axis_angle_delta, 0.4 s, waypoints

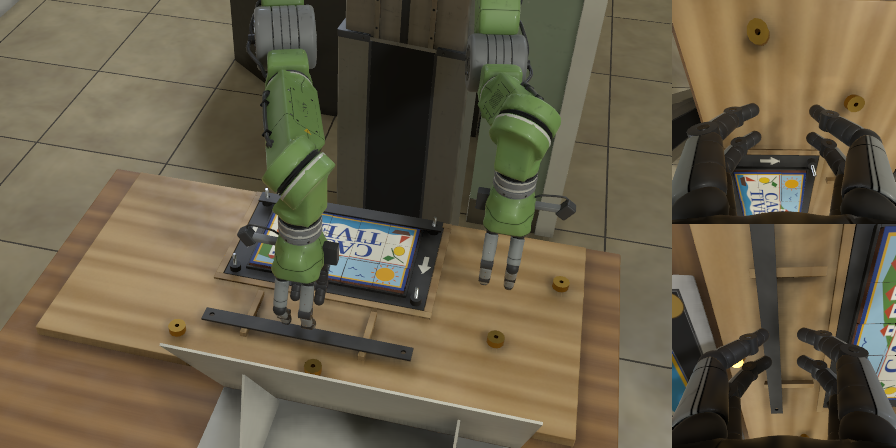R 593 55 66, 0 0 -100, -99 -11 0, 30, tips 18 -24 147, 18 23 146, -18 23 147, -18 -23 147. L 412 307 81, 1 0 -100, 99 11 1, 55, tips 19 36 147, 18 -36 147, -18 -36 147, -18 36 147. Base. Camera 1394 403 1004, -70 -26 -66, -35 94 1

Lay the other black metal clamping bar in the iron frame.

right position: 1.6 1.0 -0.2; rotation: -0.77 0.10 0.63 0.1; gripper: 3.1; index: 0.0 0.0 0.0; middle: 0.0 -0.1 0.0; ring: 0.0 0.0 0.0
left position: 0.1 0.1 -0.1; rotation: -0.93 0.37 0.08 0.1; gripper: 5.5; index: 0.0 0.0 0.0; middle: 0.0 0.0 0.0; ring: 0.0 0.0 0.0
base: 0.0 0.0 0.0
